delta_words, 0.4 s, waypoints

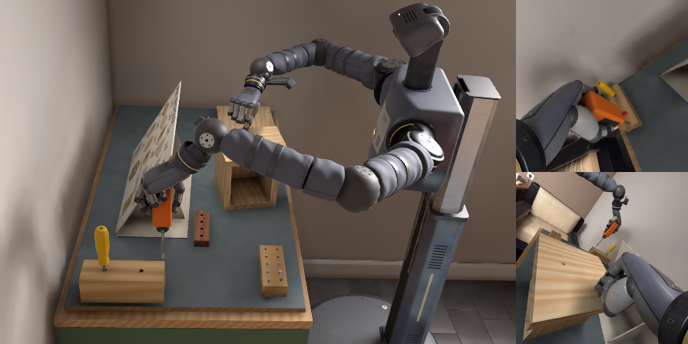R 27 899 1566, -15 88 -46, -27 -48 -83, 0, tips 21 44 80, 18 43 123, 6 44 74, -10 40 66, -22 38 60. L -152 827 1081, 0 100 0, 100 0 8, 36, tips 16 -19 124, 24 -70 125, 6 -69 126, -10 -42 56, -22 -42 51. Base. Camera 1093, 4 55 83, 100 -8 0

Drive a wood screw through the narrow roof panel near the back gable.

R left 3 down 11 away 1 tipaway 1t500500500i499498499m500500501r500500500l500500500 L right 104 down 4 away 28 cw 19 close 15t503465489i498518495m499519493r500500500l500500500 B500500500
